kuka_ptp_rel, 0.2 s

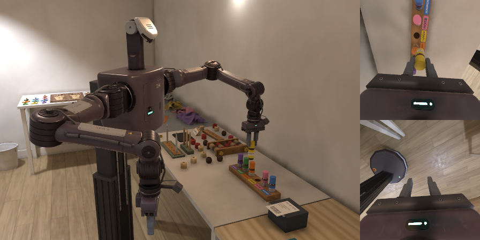R joints 90 91 -103 121 -79 -7 96, 334 -389 190, 0 0 -100, 41 -91 0, 40. L joints 105 61 -116 91 -76 7 -105, 494 376 221, 0 0 -100, -69 -72 0, 28. Torso joints 836. Base. Camera 764 -1116 809, -39 87 -30, 91 41 0

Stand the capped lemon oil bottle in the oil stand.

R: PTP_REL {A1 0.01, A2 -0.15, A3 0.01, A4 -0.19, A5 -0.03, A6 0.08, A7 -0.03}
L: PTP_REL {A1 0.24, A2 -6.30, A3 -2.32, A4 -6.73, A5 0.71, A6 3.27, A7 9.42}
L: GRIP(0.0)
